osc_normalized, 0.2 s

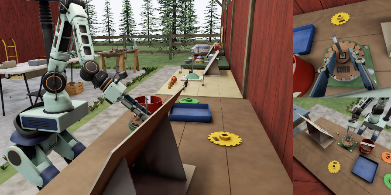R 512 -101 97, 75 14 -65, 19 -98 1, 41. Base. Camera 762 -947 417, -26 93 -27, 96 27 -2

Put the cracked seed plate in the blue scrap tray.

[-0.001, 0.001, 0.150, 0.000, 0.000, 0.000, 0.54, 0.000, 0.000, 0.000]
